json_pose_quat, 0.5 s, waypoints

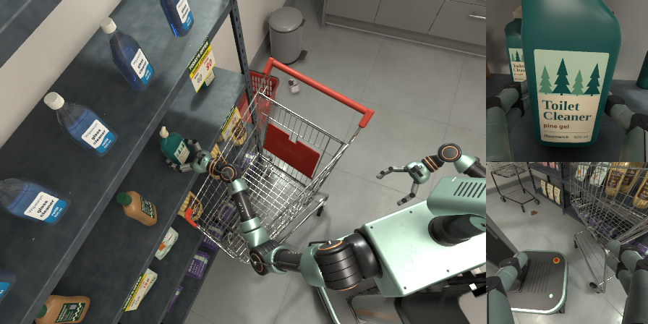R 272 -143 793, -9 85 -53, 100 10 0, 106, tips 0 -62 146, 12 60 147, -12 61 147. L 659 582 985, 71 71 0, 71 -71 0, 82, tips 0 51 145, 12 -49 147, -12 -48 147. Camera 41 387 1987, 43 -2 -90, -33 -93 -13
{"right": {"position": [0.272, -0.143, 0.793], "rotation": [0.362, -0.588, -0.647, -0.325], "gripper": 0.106, "thumb": [0.000, -0.062, 0.146], "index": [0.012, 0.060, 0.147], "middle": [-0.012, 0.061, 0.147]}, "left": {"position": [0.659, 0.582, 0.985], "rotation": [0.270, -0.653, -0.271, -0.653], "gripper": 0.082, "thumb": [0.000, 0.051, 0.145], "index": [0.012, -0.049, 0.147], "middle": [-0.012, -0.048, 0.147]}}

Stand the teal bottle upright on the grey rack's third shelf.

{"right": {"position": [0.271, -0.144, 0.793], "rotation": [0.361, -0.587, -0.647, -0.326], "thumb": [0.000, -0.063, 0.146], "index": [0.012, 0.061, 0.147]}, "left": {"position": [0.659, 0.581, 0.974], "rotation": [0.270, -0.653, -0.272, -0.653], "gripper": 0.068, "thumb": [0.000, 0.025, 0.143], "index": [0.012, -0.028, 0.145], "middle": [-0.012, -0.025, 0.145]}}
